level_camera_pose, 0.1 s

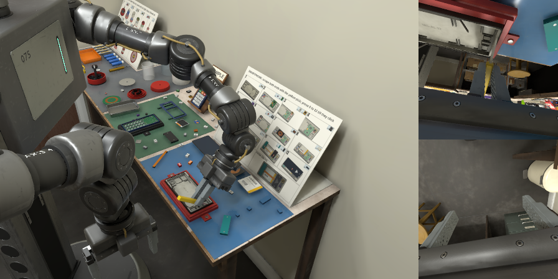R -165 618 422, 0 100 0, 81 0 59, 110. L -31 735 704, -55 75 -36, 55 0 -84, 11. Base. Camera 797, 0 60 80, 100 0 0
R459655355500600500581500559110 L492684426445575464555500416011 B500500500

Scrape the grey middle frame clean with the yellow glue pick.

L495685428445576464555500416000
